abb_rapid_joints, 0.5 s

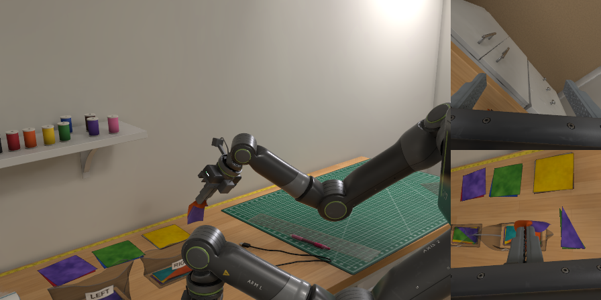R joints 48 12 81 -2 -91 -131, 738 -269 1109, 61 -19 -77, -59 -76 -28, 2. L joints 49 11 69 14 -116 8, 641 235 1015, 0 0 -100, 0 100 0, 110. Torso joints 825. Camera 491 1026 1648, 13 -95 -29, -99 -13 -3
T_ROB_R: MoveAbsJ [47.9,11.7,80.6,-2.3,-90.8,-131.0], vmax, fine, tool0;
T_ROB_R: g_MoveTo 1.8;
T_ROB_L: MoveAbsJ [48.6,11.3,68.8,13.6,-115.9,8.4], vmax, fine, tool0;
T_ROB_L: g_MoveTo 110.0;
Set_torso [825.1];

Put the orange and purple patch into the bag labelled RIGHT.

T_ROB_R: MoveAbsJ [54.4,7.7,68.2,-2.3,-84.8,-121.9], vmax, fine, tool0;
T_ROB_R: g_MoveTo 1.6;
T_ROB_L: MoveAbsJ [48.5,11.3,69.0,13.7,-116.1,8.5], vmax, fine, tool0;
